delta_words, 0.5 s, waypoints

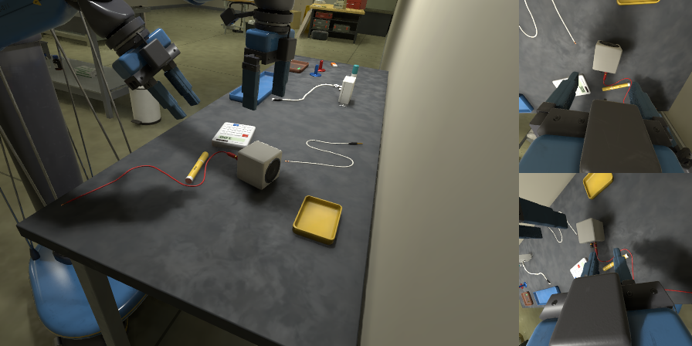R -121 213 517, 60 80 4, -51 41 -76, 30. L 28 204 579, -1 100 1, -57 0 -82, 94. Base. Camera 406, 5 56 83, 100 -8 0

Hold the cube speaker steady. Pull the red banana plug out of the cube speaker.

R right 23 down 5 away 105 tipaway 3 cw 7 tipright 14 L right 1 near 1 tipaway 0 B500500500
